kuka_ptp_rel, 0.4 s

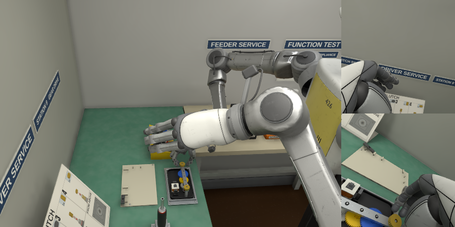R joints 63 53 -111 121 7 -70 120, 534 -174 870, 4 -1 -100, 100 -6 4, 31, tips 15 27 134, 25 74 135, 6 74 135, -11 44 71. L joints 45 75 -7 135 68 -79 105, 586 265 1394, 34 -66 -67, -90 -43 -3, 104, tips 9 10 133, 25 -112 135, 7 -113 135, -11 -113 131. Torso joints 832. Camera 600 762 1776, 0 -83 -56, -100 -2 4

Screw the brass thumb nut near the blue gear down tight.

R: PTP_REL {A1 0.04, A2 1.15, A3 -0.26, A4 -0.46, A5 -1.70, A6 3.85, A7 -2.40}
R: GRIP(11.3)
R: SET_thumb({thumb_x 2.3, thumb_y 10.6, thumb_z 0.0})
R: SET_index({index_x 0.0, index_y -11.5, index_z 0.0})
R: SET_middle({middle_x 0.3, middle_y -11.9, middle_z 0.0})
L: PTP_REL {A1 0.07, A2 -0.02, A3 -0.06, A4 0.03, A5 -0.03, A6 -0.04, A7 0.04}
